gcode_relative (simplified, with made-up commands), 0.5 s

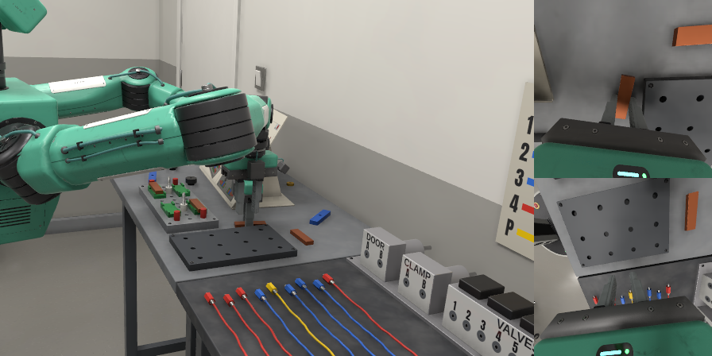R 493 -322 134, 0 0 -100, 98 -20 0, 26. L 624 -140 13, 0 0 -100, -40 -92 0, 21. Base. Camera -164 -1265 549, 57 77 -29, 81 -58 6

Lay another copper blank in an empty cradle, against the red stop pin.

T2 G91 G1 X-6.0 Y5.0 Z65.3 A0.2 B0.1 C-18.8 S10.3
